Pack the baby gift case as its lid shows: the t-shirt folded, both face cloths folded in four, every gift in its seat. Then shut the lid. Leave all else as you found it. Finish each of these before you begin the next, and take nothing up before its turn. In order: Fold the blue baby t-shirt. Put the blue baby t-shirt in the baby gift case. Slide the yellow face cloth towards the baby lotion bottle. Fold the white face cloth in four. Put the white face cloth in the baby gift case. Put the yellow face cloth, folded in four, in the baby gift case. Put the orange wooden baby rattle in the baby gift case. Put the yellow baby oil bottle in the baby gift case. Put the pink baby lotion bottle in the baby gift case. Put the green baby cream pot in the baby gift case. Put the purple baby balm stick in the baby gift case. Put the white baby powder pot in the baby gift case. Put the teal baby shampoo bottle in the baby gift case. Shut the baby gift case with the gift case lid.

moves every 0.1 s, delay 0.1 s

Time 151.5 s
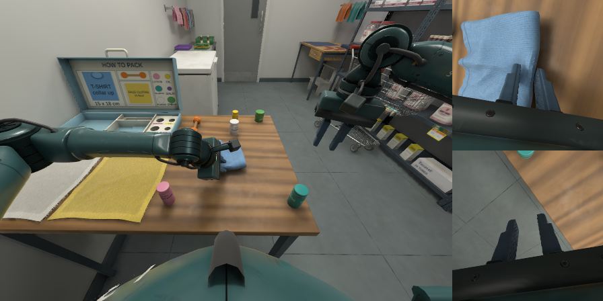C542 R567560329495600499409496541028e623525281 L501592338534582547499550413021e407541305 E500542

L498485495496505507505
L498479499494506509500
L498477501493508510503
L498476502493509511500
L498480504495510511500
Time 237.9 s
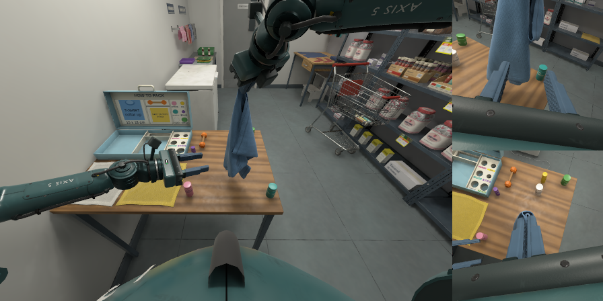C542 R514534358483574565588482543002e592490291 L487585338587522544544504410050e379555271 E500542

R503499500499512500500 L508500496499496498500
R502499500499510499500 L506500497498497499500
R502500500499507499500 L504500498499497499500
R502500500499504500500 L503499500
R501500500500502500500
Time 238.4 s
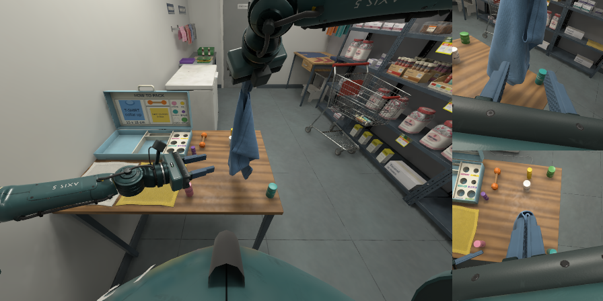C542 R516534359496576565595482527002e586486291 L490585337585521549550500413050e380554274 E500542

R500500500 L501500500499500500500
hold
hold
hold
hold
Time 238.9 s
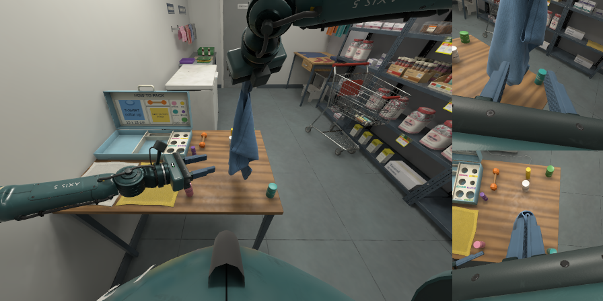C542 R516534359497575566595482526002e586486291 L491585337585521549550499414050e380554275 E500542

hold
hold
hold
hold
hold
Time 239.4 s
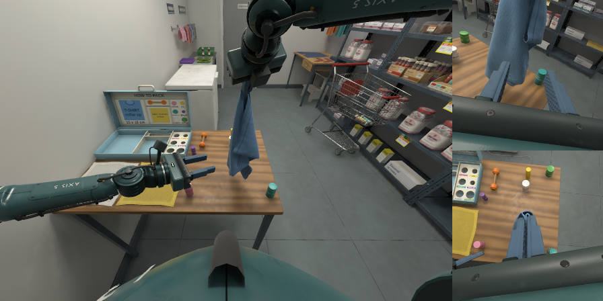C542 R516534359496575566595482526002e586486291 L491585337585521549550500414050e380554275 E500542

hold
L501499501500501501500
L502498502500503501497
L505496505500506502500
L506495507499509503496
L508494509498512504500
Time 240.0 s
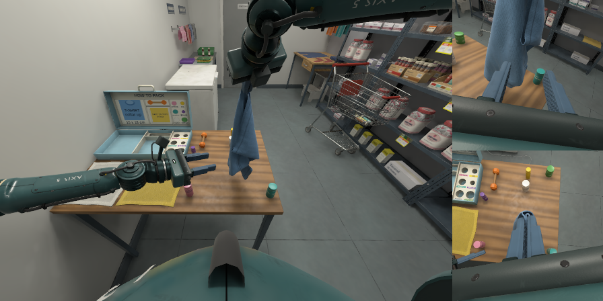C542 R516534359497575566595482526002e586486291 L492583338587523543545501410046e381552277 E500542

L509493510498513504500
L510492510499514504500
L510493510499514505496
L510494511499514504500
L510495512499514503500
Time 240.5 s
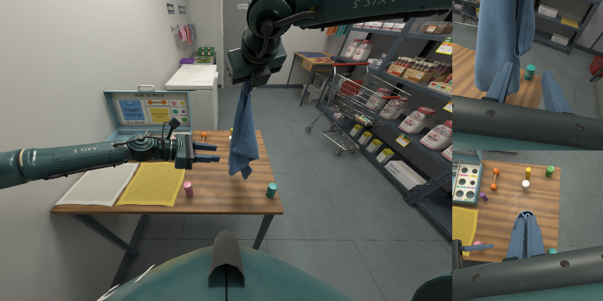C542 R516534359497575566595482526002e586486291 L497580344593531520521501402042e387545287 E500542

L510497511499513502500
L508498509500510501500
L506499506500507501500
L504500504500505500500
hold
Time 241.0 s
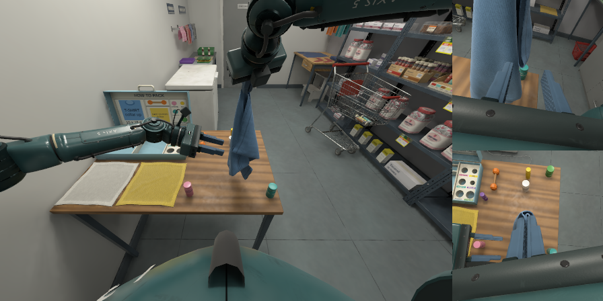C542 R516534359496575566595482526002e586486291 L502578348594534501501500400042e396545296 E500542

hold
hold
L503501500
L506502501
L509504500500500501500
L512505500
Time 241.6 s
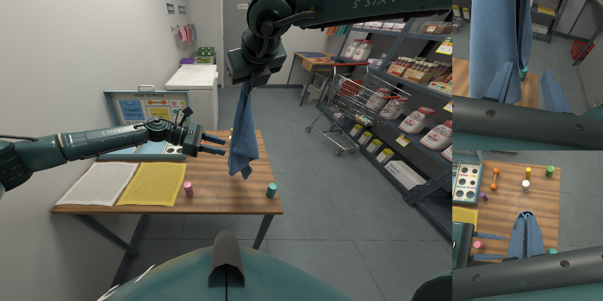C542 R516534359496575566595482526002e586486291 L503579349594534500500500400042e398546297 E500542

L514505500
L515505500e509498507
L515505499e510500507
L514505500500500500494e509500506
L511505500e508501505
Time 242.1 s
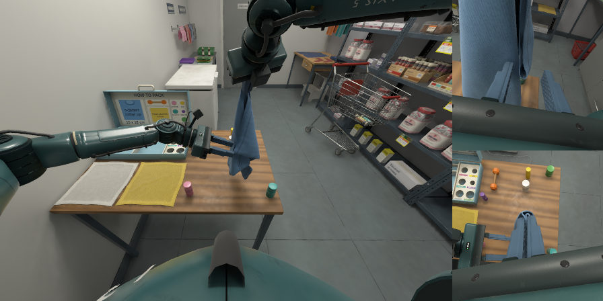C542 R516533359496575566595482526002e586486291 L510581349594534500500500400042e402546301 E500542

L508503501500499500491e505501503
L505502501e504503502
L502501501500500500490
L500500502
L500500502500500500491
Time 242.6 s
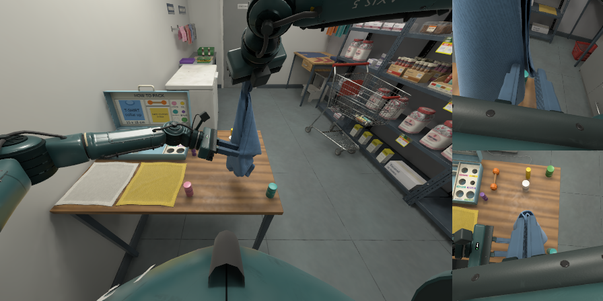C542 R516534359496575566595482526002e586486291 L514583349594534501501500400018e405547302 E500542

L500500502
L500500502500500500495
L500499502
hold
L500500501
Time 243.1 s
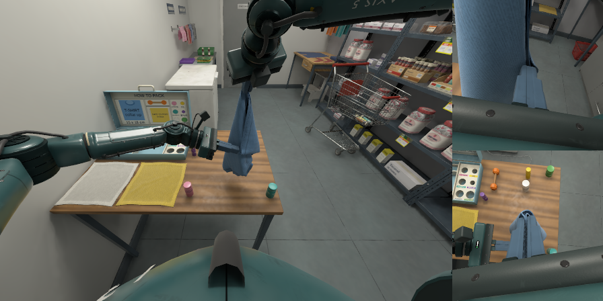C542 R516534359496575566595482526002e586486291 L514583350594534501501500400000e406548303 E500542

hold
L500500500
hold
hold
hold
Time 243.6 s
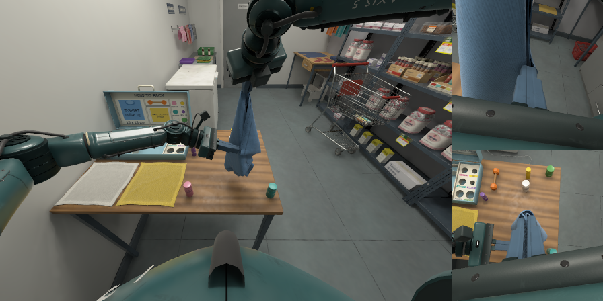C542 R516534359496575566595482526002e586486291 L514583350594534501501500400000e406548303 E500542

hold
hold
hold
hold
hold
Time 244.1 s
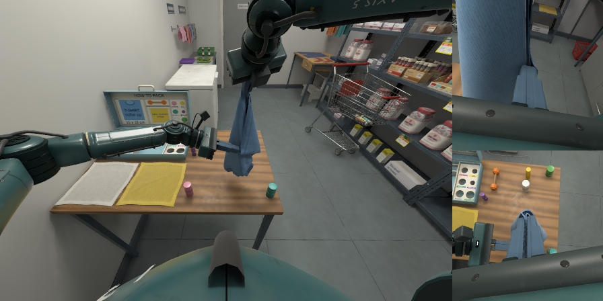C542 R516534359496575566595482526002e586486291 L514583350594534501501500400000e406548303 E500542

hold
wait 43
L500500501500500500508
L500500502500500500518
L501501503
L502501503500500500525
